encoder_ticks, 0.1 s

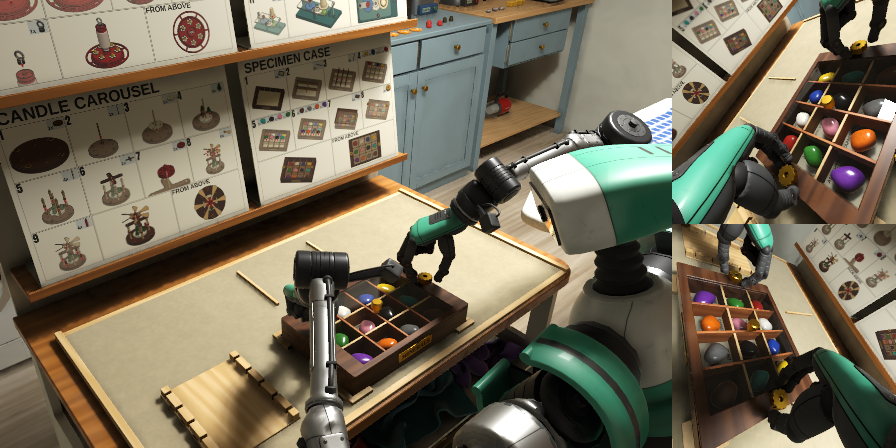R joints 143 44 -98 128 88 -63 52, 460 -11 73, 0 -1 -100, 80 60 0, 29, tips 15 25 124, 24 69 125, 6 69 125, -10 41 61, -22 40 55. L joints 141 85 -99 127 100 -69 9, 482 240 71, -2 0 -100, -82 58 1, 29, tips 15 -25 124, 24 -68 125, 6 -69 125, -10 -42 61, -22 -41 55. Torso joints 82. Base. Camera -51 763 709, 60 -62 -50, -72 -70 1
3670,2553,937,3506,3044,1326,2642,29,15,25,124,24,69,125,6,69,125,-10,41,61,-22,40,55,3655,3018,922,3496,3186,1264,2150,29,15,-25,124,24,-68,125,6,-69,125,-10,-42,61,-22,-41,55,82,0,0,2048

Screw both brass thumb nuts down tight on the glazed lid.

3596,2592,972,3438,3220,1401,2204,29,15,25,124,24,68,125,6,69,125,-10,41,63,-22,40,57,3693,2989,903,3573,3001,1174,2553,29,15,-25,124,24,-69,125,6,-69,125,-10,-40,64,-21,-41,57,82,0,0,2048
